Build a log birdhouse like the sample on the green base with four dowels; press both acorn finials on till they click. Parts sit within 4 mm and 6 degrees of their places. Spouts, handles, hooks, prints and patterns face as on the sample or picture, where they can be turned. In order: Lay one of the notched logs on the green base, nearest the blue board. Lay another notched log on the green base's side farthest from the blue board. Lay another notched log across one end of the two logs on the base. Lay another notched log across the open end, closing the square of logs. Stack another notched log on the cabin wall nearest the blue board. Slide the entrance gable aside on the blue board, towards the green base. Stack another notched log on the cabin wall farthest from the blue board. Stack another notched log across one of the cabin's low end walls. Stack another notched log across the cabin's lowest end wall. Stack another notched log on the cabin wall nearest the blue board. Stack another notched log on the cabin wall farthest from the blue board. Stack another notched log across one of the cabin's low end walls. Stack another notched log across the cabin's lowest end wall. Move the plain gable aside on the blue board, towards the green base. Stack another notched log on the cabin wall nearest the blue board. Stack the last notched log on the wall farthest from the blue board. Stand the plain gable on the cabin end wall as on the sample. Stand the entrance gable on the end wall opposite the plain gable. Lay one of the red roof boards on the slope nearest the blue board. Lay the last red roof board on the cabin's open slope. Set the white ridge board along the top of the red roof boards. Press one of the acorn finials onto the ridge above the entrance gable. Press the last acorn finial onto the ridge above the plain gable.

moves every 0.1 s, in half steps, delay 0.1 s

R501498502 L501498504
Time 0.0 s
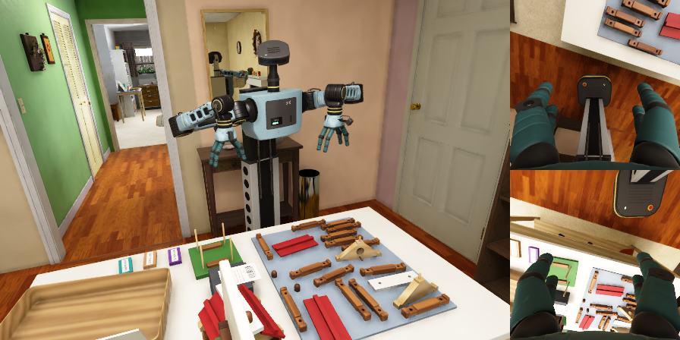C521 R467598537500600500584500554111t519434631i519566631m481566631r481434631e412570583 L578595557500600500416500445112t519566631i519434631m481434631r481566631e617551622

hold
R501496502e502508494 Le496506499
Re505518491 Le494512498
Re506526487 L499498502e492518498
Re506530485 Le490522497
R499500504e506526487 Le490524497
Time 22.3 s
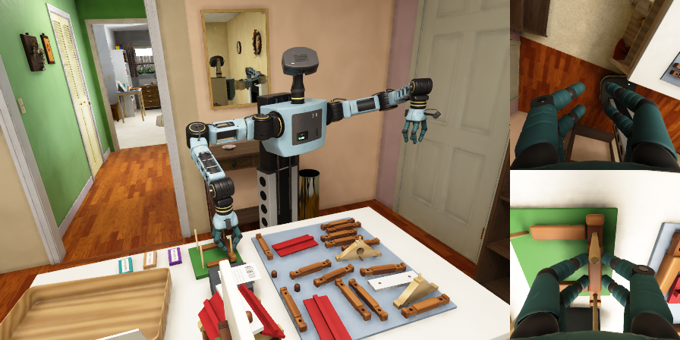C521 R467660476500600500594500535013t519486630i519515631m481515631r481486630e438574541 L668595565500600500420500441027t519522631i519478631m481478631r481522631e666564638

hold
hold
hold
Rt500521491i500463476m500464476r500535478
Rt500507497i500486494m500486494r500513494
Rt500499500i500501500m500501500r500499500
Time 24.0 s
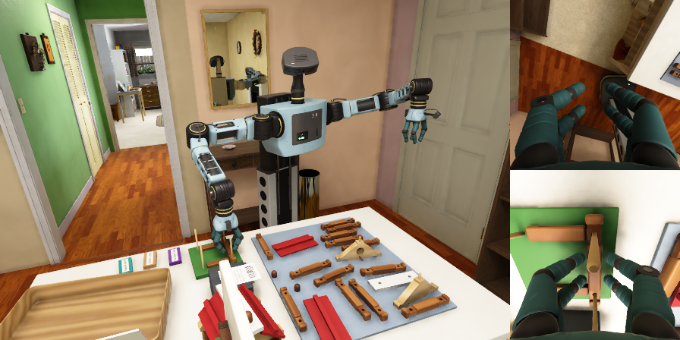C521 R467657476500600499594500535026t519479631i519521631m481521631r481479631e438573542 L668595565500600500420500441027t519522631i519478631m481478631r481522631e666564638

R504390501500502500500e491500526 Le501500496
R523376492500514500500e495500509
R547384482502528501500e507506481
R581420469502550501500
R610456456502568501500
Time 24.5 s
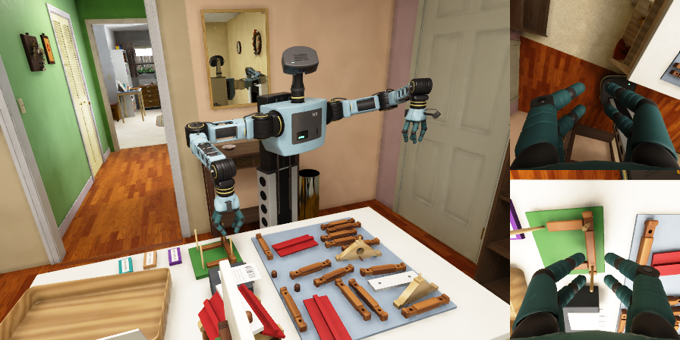C521 R473638474500600500597500523026t519479631i519521631m481521631r481479631e438573542 L668595565500600500420500441027t519522631i519478631m481478631r481522631e666564638

R629488449500582500500
R635508446500586500500
R640526445500588500500
R640538445499588498500
R639546447499588498500
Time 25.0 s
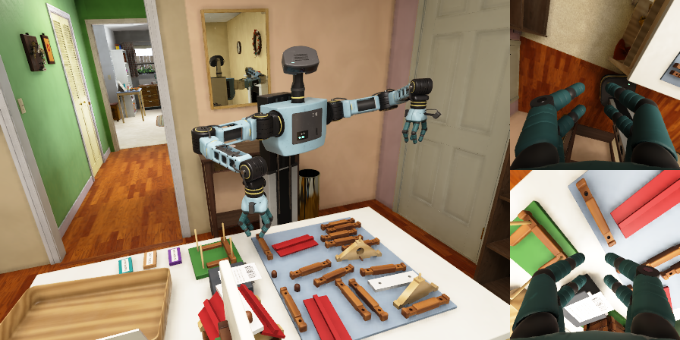C521 R499639462499600501594501465026t519479631i519521631m481521631r481479631e451574521 L668595565500600500420500441027t519522631i519478631m481478631r481522631e666564638

R639552447498588499500
R637552447498588499500
R633552448498584499500e625516423
R619546454498576499500
R600538461496564499500
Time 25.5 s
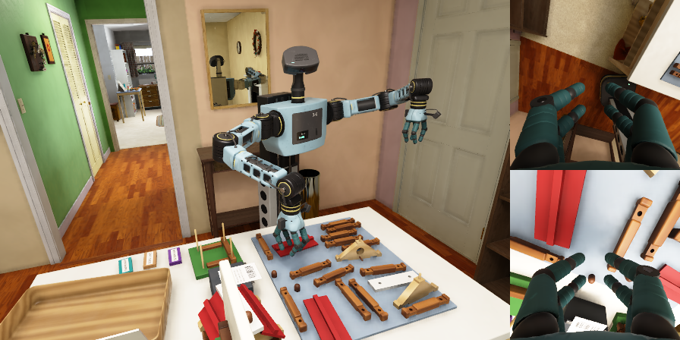C521 R526650452499600502559502419026t519479631i519521631m481521631r481479631e473577504 L668595565500600500420500441027t519522631i519478631m481478631r481522631e666564638

R574528473496548499500
R549518482496532499500
R528510489499518498500
hold
hold
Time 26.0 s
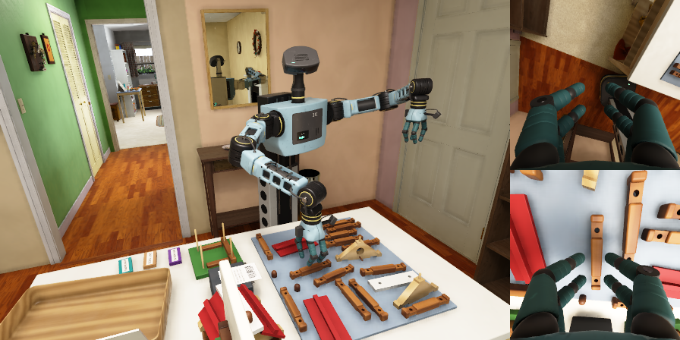C521 R536654447500600501538501408026t519479631i519521631m481521631r481479631e484579500 L668595565500600500420500441027t519522631i519478631m481478631r481522631e666564638

hold
hold
hold
hold
R498498501
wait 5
R498512501498500501500
R498524501
R498536501
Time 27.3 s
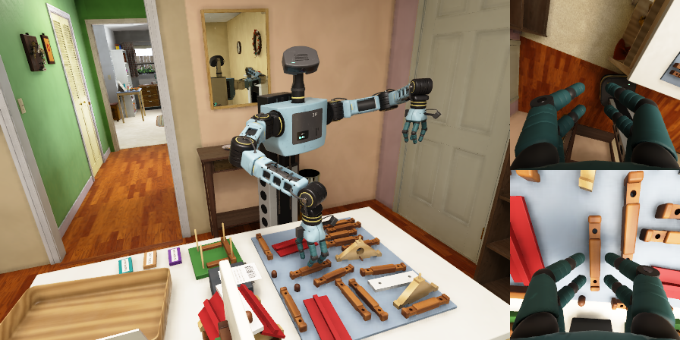C521 R536655447500600500538500408026t519479631i519521631m481521631r481479631e484579500 L668595565500600500420500441027t519522631i519478631m481478631r481522631e666564638

R498540501
R498538501
R498532501
hold
hold
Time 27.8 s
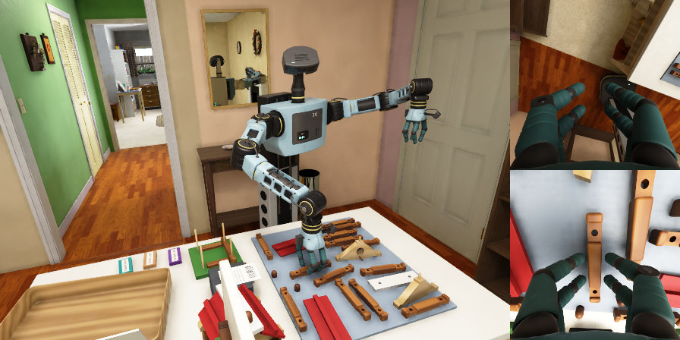C521 R536662447500600500538500408026t519479631i519521631m481521631r481479631e486582500 L668595565500600500420500441027t519522631i519478631m481478631r481522631e666564638

hold
hold
Rt500505500i500495500m500496500r500504500
hold
Rt500505500m500496500r500504500
Rt500505500i500495500m500496500r500504500
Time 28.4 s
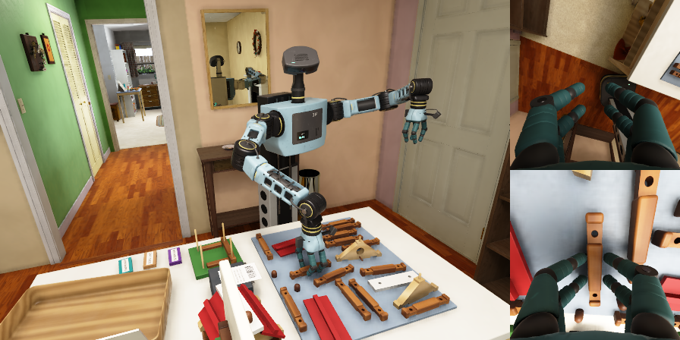C521 R536663447500600500538500408019t519483631i519518631m481518631r481482631e486582500 L668595565500600500420500441027t519522631i519478631m481478631r481522631e666564638

Rt500499500i500501500m500496500r500504500
Rt500501500i500498500m500499500r500501500
Rt500514494i500479491m500481492r500519492
R499500502t500526487i500463478m500465479r500535479
Rt500532479i500455465m500456466r500544466
Rt500531480r500542467
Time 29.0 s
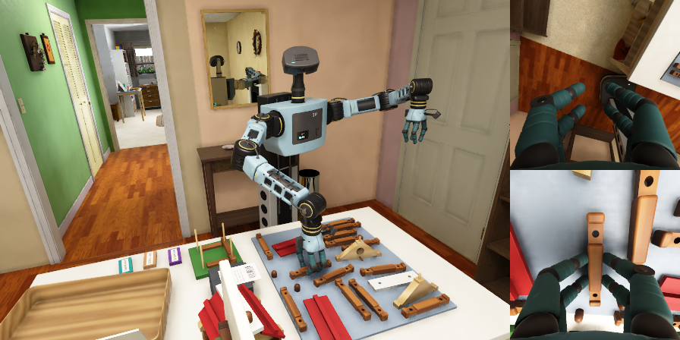C521 R536663447500600500538500408013t519486630i519516631m481515631r481485630e486582500 L668595565500600500420500441027t519522631i519478631m481478631r481522631e666564638

Rt500530481r500542468
Rt500529482
R499496502
R498484501500502500500
R493468504500504500500
R470444510500516500500
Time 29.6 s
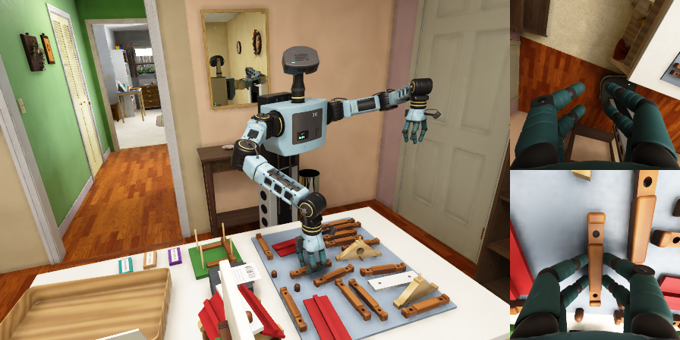C521 R536661447500600500537500407013t519487630i519516631m481515631r481486630e486582500 L668595565500600500420500441027t519522631i519478631m481478631r481522631e666564638

R441424519500530500500
R408414526500548500500
R383412532500560500500
R368414536500568500500
R361418538500572500500
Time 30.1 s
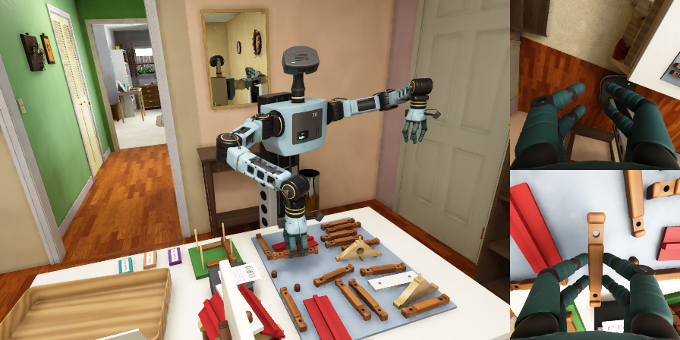C521 R519645451500600499507499400013t519487630i519516631m481515631r481486630e467576507 L668595565500600500420500441027t519522631i519478631m481478631r481522631e666564638

R356432541502576501500
R354446540502578501500
R349468543502580501500
R345482542502582501500
R341494543502582501500e434502589 Le501500498
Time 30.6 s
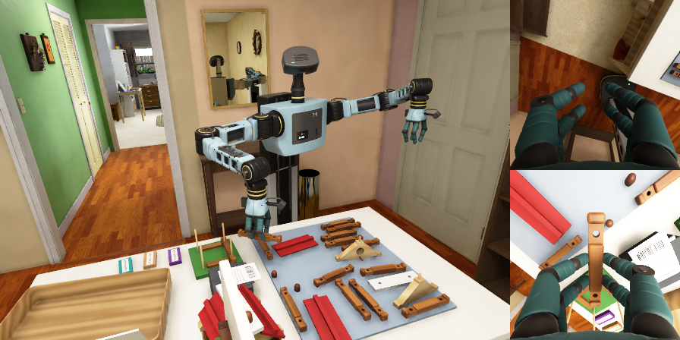C521 R486635460500600499450499413013t519487630i519516631m481515631r481486630e448573524 L668595565500600500420500441027t519522631i519478631m481478631r481522631e666564638

R343498543502582501500e444506588
R347500543500580500500
R355500543500578500500
R371498537500568500500
R392498530502556501500
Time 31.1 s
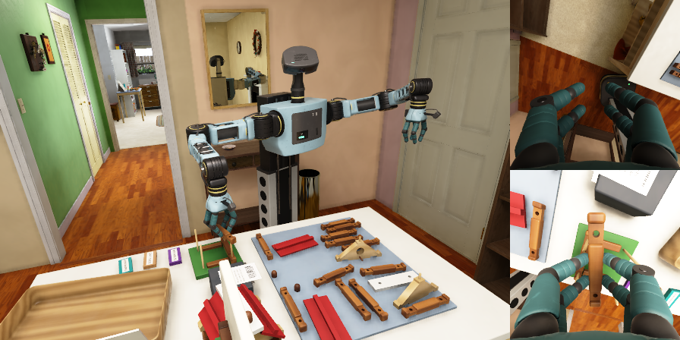C521 R459635467500600499415500447013t519487630i519516631m481515631r481486630e438574541 L668595565500600500420500441027t519522631i519478631m481478631r481522631e666564638

R421498524502542501500
R448498517501528502500
R472498511499516502500
hold
hold
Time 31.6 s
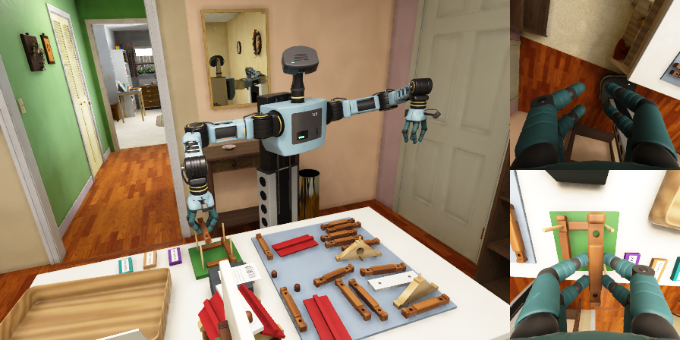C521 R448635470500600500406500465013t519487630i519516631m481515631r481486630e437573545 L668595565500600500420500441027t519522631i519478631m481478631r481522631e666564638

hold
R499498502
Rt500529484i500456465m500457466r500541469
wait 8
R501498502
hold
hold
R492502498
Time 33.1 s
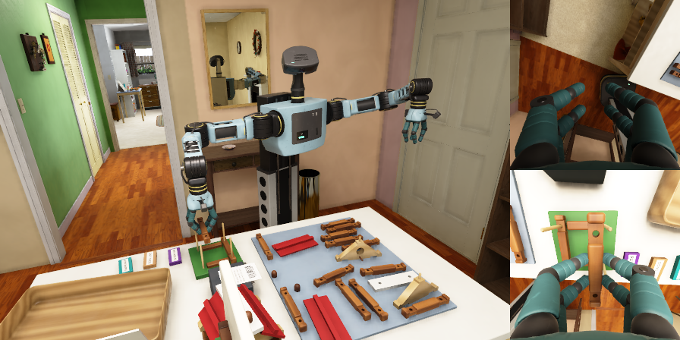C521 R448635470500600500406500465013t519486630i519516631m481515630r481486630e437573546 L668595565500600500420500441027t519522631i519478631m481478631r481522631e666564638

R481506495500498500500
R472510490
R470512489
R477516492500498500500
R488518497
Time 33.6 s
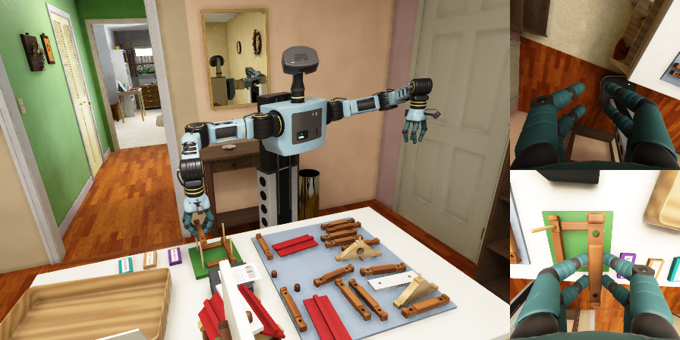C521 R444637468500600500407500464013t519486630i519516631m481515630r481486630e437573544 L668595565500600500420500441027t519522631i519478631m481478631r481522631e666564638

R496524499
R499530502
R499544504
R499554502e505510491
R499564502
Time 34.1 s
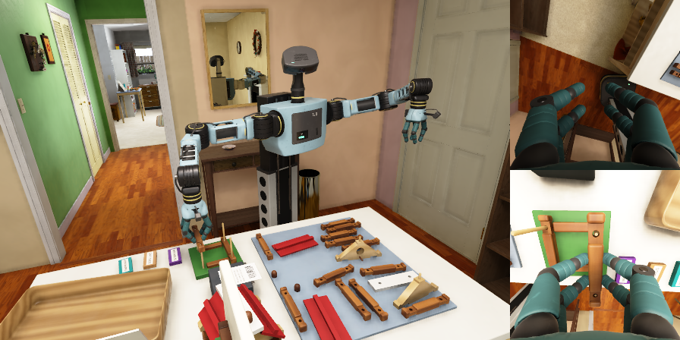C521 R443644468500600500407500464013t519486630i519516631m481515630r481486630e438574542 L668595565500600500420500441027t519522631i519478631m481478631r481522631e666564638

R501566502
R501566502
R501562504
R501552502
R499538502
